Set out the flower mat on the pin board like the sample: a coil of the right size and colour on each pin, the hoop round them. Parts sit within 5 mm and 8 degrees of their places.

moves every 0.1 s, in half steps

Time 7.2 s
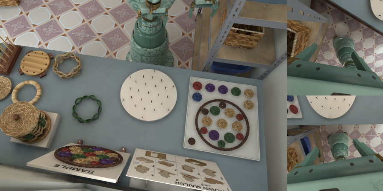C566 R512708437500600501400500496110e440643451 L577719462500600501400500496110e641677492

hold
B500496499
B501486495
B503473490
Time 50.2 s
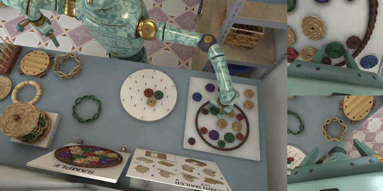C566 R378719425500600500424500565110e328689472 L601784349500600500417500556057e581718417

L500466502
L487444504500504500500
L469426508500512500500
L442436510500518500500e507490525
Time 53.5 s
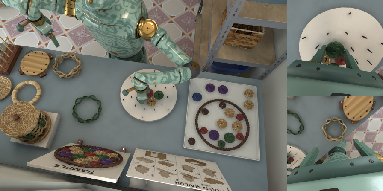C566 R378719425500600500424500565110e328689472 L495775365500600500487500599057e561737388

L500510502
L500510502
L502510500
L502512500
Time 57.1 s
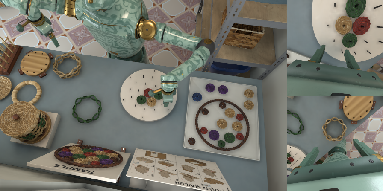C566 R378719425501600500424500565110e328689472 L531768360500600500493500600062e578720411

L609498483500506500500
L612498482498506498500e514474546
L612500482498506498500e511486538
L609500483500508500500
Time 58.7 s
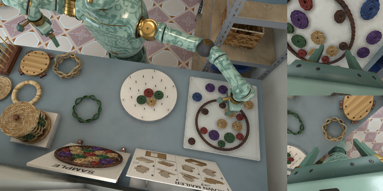C566 R378719425500600500424500565110e328689472 L610768347500600500507500600069e578720411

L498500498
hold
hold
B499505500
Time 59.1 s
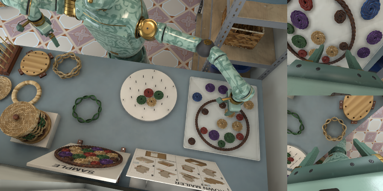C566 R378719425500600500424500565110e328689472 L610768347500600500507500600069e578721411

B496515499
B493524499
B492527499
B493522500
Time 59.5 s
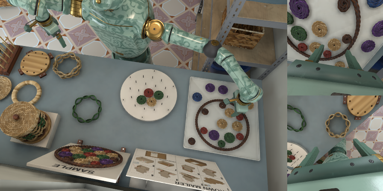C566 R389718424500600500425500566110e336689471 L620768345500600500507500600069e587721410

B497511500
hold
hold
hold
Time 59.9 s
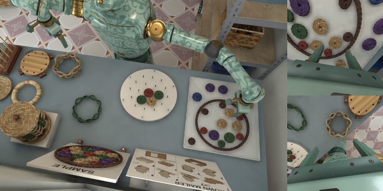C566 R389719424501600500425500566110e339689471 L621768345500600500508500600069e589721409

hold
hold
hold
hold
hold
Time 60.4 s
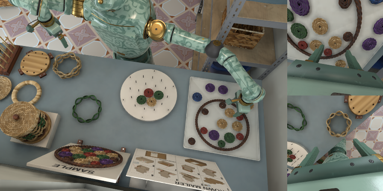C566 R390719424500600500425500566110e339689471 L621768345500600500507500600069e589721409

L502520502
L500542502
L500560502
L500564500
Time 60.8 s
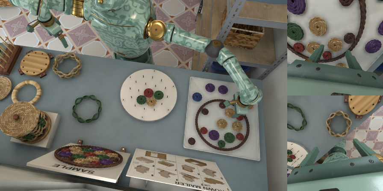C566 R390719424500600500425500566110e339689471 L621776345500600500507500600069e590721410

L502554500
L502534502
L500514502
L500504502
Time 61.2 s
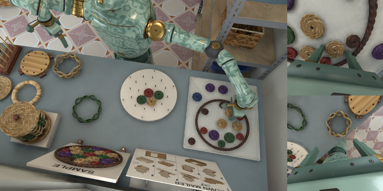C566 R390719424500600500425500566110e339689471 L621784345500600500508500600069e590722410

hold
L500498500500500500480
hold
hold
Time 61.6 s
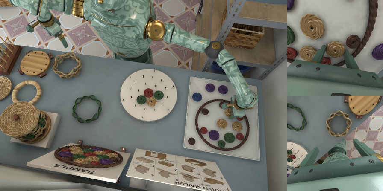C566 R390719424500600500425500566110e339689471 L621784345500600500508500600057e590722409

hold
L500496500
L500480500
L496458501
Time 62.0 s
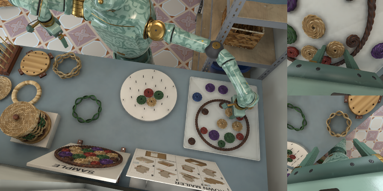C566 R390719424500600500425500566110e339689471 L621781345500600500507500600057e590722409

L477436505500504500500
L456428508500508500500
L428446512500512500500
L403472514500512500500
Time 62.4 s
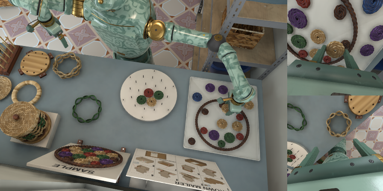C566 R390719424500600500425500566110e339689471 L610769347502600500514500599057e592716415

L390490519500512502500
L388498520502514502500e506484529
L388500522502514502500e504492517
L388500522502514502500e502494512
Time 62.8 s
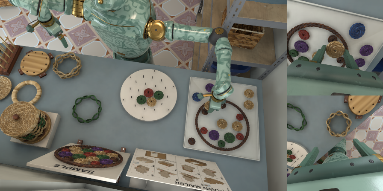C566 R390719424500600500425500566110e339689470 L586769351502600500523500597057e593712422

L389500525500514502500e501494506
L387500526500514502500e500498500
L387500528502514502500e497502490
L389502529502516502500e495510479
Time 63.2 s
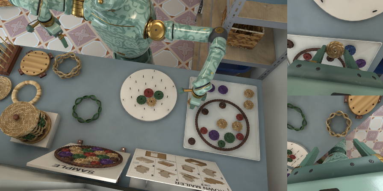C566 R390719424500600500425500566110e339689470 L563769356501600500533500594057e593711422

L389502531502516502500
L389500531500516502500
L390500533500516502500
L392500533502514502500
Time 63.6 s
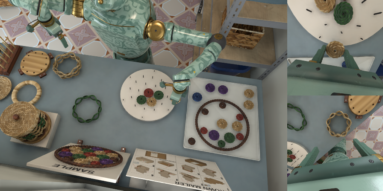C566 R390719424500600500425500566110e339689470 L540769363501600499544500590057e591715415

L390500537502514502500
L390500537502514500500
L394500537500514500500e453568419
L394500537500514502500
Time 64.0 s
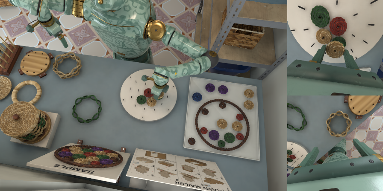C566 R390719424500600500425500566110e339689470 L518769370501600500553500585057e584729399

L395498542500512502500
L397502542502512500500
L410506538500510500500
L425510532500508500500
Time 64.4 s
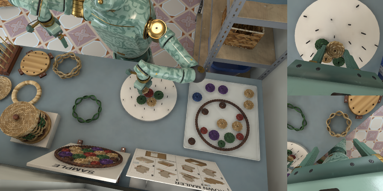C566 R390719424500600500425500566110e339689470 L497770378501600500560500580057e567736382

L450516523e456506469
L472518514
L489512508
hold
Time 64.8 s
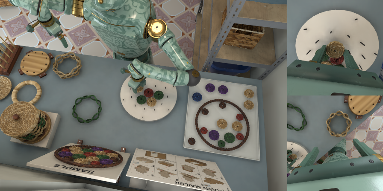C566 R390719424500600500425500566110e339689471 L492773381501600500560500580057e560738378

L500500500
hold
hold
L501496496
L501496492
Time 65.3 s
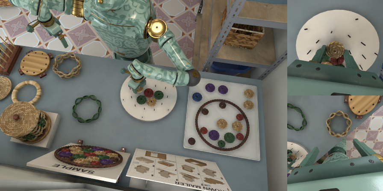C566 R390719424500600500425500566110e339689471 L492773380501600500560500580057e561738378

L501500494
L500506500
L500510502
L502512500
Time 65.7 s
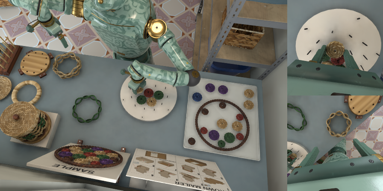C566 R390719424500600500425500566110e339689471 L492775380501600500560500580057e561738378

L502512500
L500510500
L500510502
L500510502
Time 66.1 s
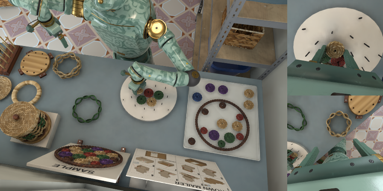C566 R390719424500600500425500566110e339689471 L492777380501600500560500580057e561740379

L500510500
L500510500
L502512502
L502512502
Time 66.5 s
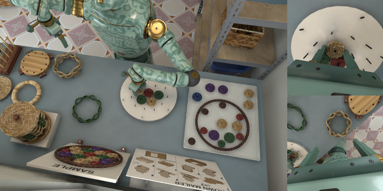C566 R390719424500600500425500566110e339689471 L492780380501600500560500580057e561742379

L500510500
L500506500
hold
hold
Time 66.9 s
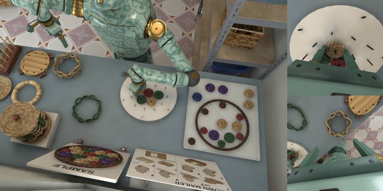C566 R390719424500600500425500566110e339689471 L492781380501600500560500580057e561743380

L500500502500500500510
L500500502500500500506
L500496500
L500476500
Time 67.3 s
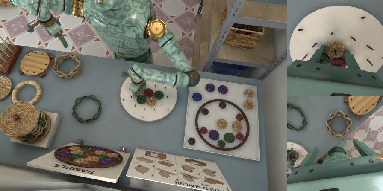C566 R390719424500600500425500566110e339689471 L492780380501600500560499580063e561743380

L507456497
L529442484500496500500
L553440467500492500500
L577458454500490500500
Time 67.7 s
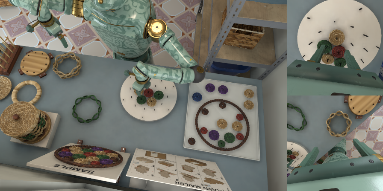C566 R390719424500600500425500566110e339689471 L499769375500600500557500582063e566735381

L592482446500488500500
L597496441500486500500
L598500439500484500500
L600500439500484500500
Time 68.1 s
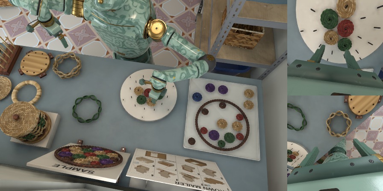C566 R390719424501600500425500566110e339689471 L520768362500600501548500588063e580730394

L599500441500484500506
L597500441500484498500
L597500441498484498500
L597502441498484500500
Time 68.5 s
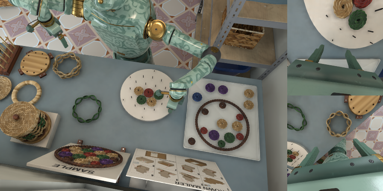C566 R390719424501600500425500566110e339689471 L540768349500600501538500593069e586725403

L598500439498484500500
L598500439500486498500
L595500441500486498500
L595502441498486500500
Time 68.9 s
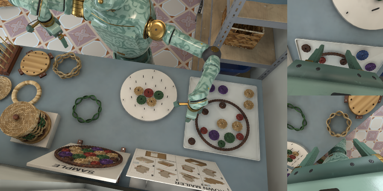C566 R390719424501600500425500566110e339689471 L561768337500600501528499596069e586725403

L593500441498486500500
L587500444498488498500
L576502450500490498500
L558502462500492498500
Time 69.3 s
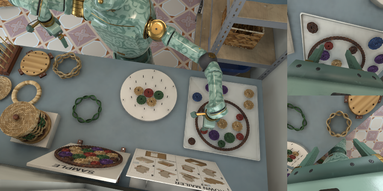C566 R390719424500600500425500566110e339689471 L579768325499600501520499598069e582729396

L538500473498494498500
L518500486
L505500495
hold
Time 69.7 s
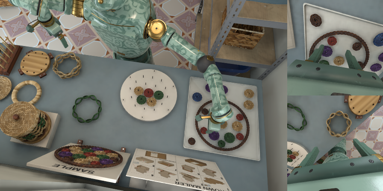C566 R390719424500600500425500566110e339689471 L583768323500600500518500598069e579730393

L498498500500500500500
hold
hold
hold
B498505498
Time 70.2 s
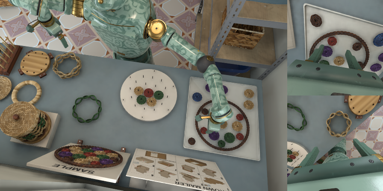C566 R390719424500600500425500566110e339689471 L583768323500600500518500598069e579730393

B495513496
B491522493
B488530491
B485537488
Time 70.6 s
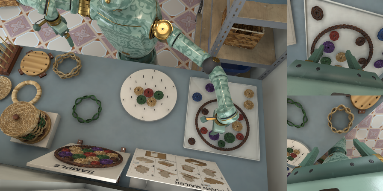C566 R399719426501600500426500567110e348689473 L590768320500600500520500598069e586730391

B484542486
B483545485
B482546486
B482545486
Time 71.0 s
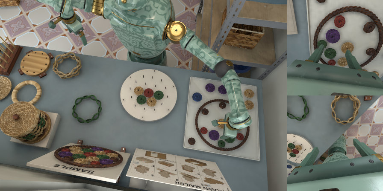C566 R417719428501600500429500570110e367689478 L603768315500600500524500597069e601730385

B483542487
B485538488
B487532489
B490524492
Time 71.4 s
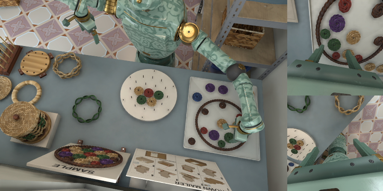C566 R431719430500600500431500573110e384689482 L613768310500600500527500596069e615730381

B494516495
hold
hold
hold
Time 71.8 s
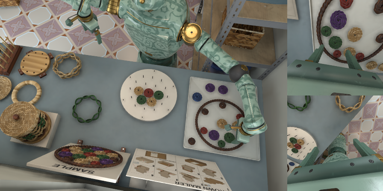C566 R433719430500600500432500573110e388689482 L615768309500600500528500596069e618730379

L500498502
hold
hold
hold
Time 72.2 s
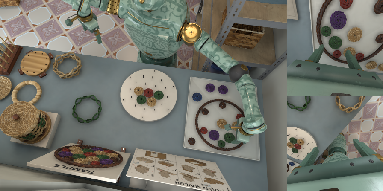C566 R433719430500600500432500573110e388689482 L615768309500600500528500596069e618730379

L500512502
L502528502
L502544502
L501552504
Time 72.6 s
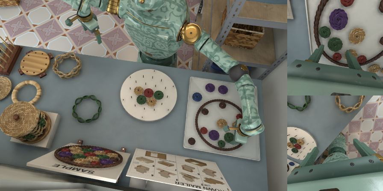C566 R433719430500600500432500573110e388689482 L615775310500600500528500596069e619731380

L501552504
L502544502
L500532500
L500520500
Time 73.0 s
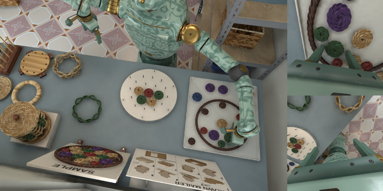C566 R433719430500600500432500573110e388689482 L615784310500600500528500596069e620733381

hold
L500502502
hold
L500498500500500500480
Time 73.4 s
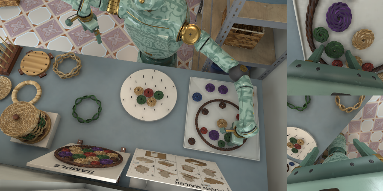C566 R433719430500600500432500573110e388689482 L615785310500600500528500596069e620734382

L500498500
hold
hold
L500488502
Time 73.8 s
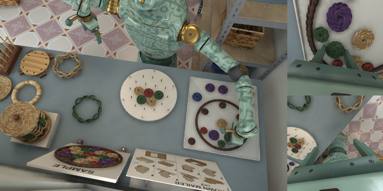C566 R433719430500600500432500573110e388689482 L615784310500600500528500596057e620734381

L500470502
L492448503500504500500
L477428509500514500500
L451432519500522500500
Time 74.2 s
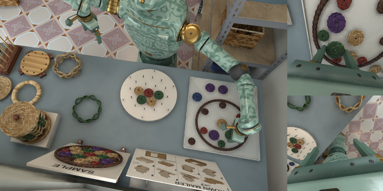C566 R434719430500600500432500573110e388689482 L611772311500600500534500594057e620731381

L427456532500524500500
L410478540500526500500
L401492544502530500500
L400498546502530502500
